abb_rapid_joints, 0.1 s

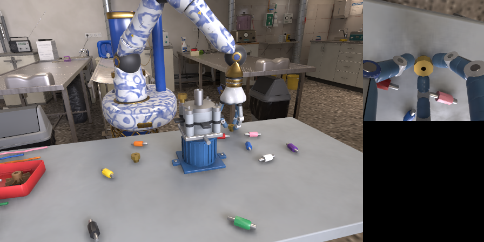R joints -31 38 27 106 -25 42 2, 343 356 826, 0 0 -100, 36 93 0, 28, tips 0 -22 146, 19 11 146, -19 11 147. Torso joints 495. Base. Camera 1085 -8 1160, -91 21 -36, 23 97 -3
MoveAbsJ [-30.8,38.4,26.8,106.0,-25.0,41.7,2.5], vmax, fine, tool0;
g_MoveTo 27.9;
Set_thumb [0.0,-22.1,146.4];
Set_index [19.3,10.8,146.3];
Set_middle [-18.8,10.7,146.6];
Set_torso [494.6];
Set_base [0.0,0.0,0.0];

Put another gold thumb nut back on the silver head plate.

MoveAbsJ [-30.9,38.5,26.7,106.1,-25.1,41.4,2.6], vmax, fine, tool0;
g_MoveTo 8.3;
Set_thumb [0.0,-17.0,146.4];
Set_index [14.3,8.3,146.3];
Set_middle [-14.8,8.7,146.6];
Set_base [0.1,0.0,0.0];
